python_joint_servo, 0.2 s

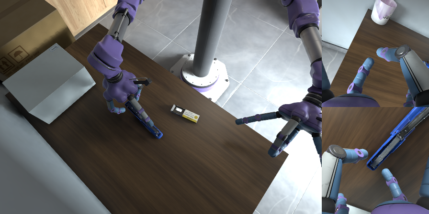R joints 24 23 76 67 -119 81, 627 -430 49, 9 9 -99, 70 -72 0, 52, tips 0 -36 179, 144 0 159, 0 36 179, -142 0 161. L joints 30 -3 63 64 -54 113, 843 73 146, 70 -59 -40, 4 -52 85, 16, tips 0 18 179, 146 0 157, 0 -18 179, -146 0 157. Camera 973 -255 783, -41 -5 -91, -2 100 -5
right.servo_j([0.418, 0.401, 1.332, 1.168, -2.073, 1.421])
right.gripper.move(0.052)
right.move_thumb(0.000, -0.036, 0.179)
right.move_index(0.144, 0.000, 0.159)
right.move_middle(0.000, 0.036, 0.179)
right.move_ring(-0.142, 0.000, 0.161)
left.servo_j([0.526, -0.048, 1.105, 1.121, -0.940, 1.968])
left.gripper.move(0.016)
left.move_thumb(0.000, 0.018, 0.179)
left.move_index(0.146, 0.000, 0.157)
left.move_middle(0.000, -0.018, 0.179)
left.move_ring(-0.146, 0.000, 0.157)

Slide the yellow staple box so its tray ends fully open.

right.servo_j([0.440, 0.348, 1.353, 1.160, -2.156, 1.456])
right.move_thumb(0.000, -0.036, 0.178)
right.move_index(0.146, 0.000, 0.157)
right.move_ring(-0.146, 0.000, 0.157)
left.move_middle(0.000, -0.018, 0.178)
left.move_ring(-0.147, 0.000, 0.157)
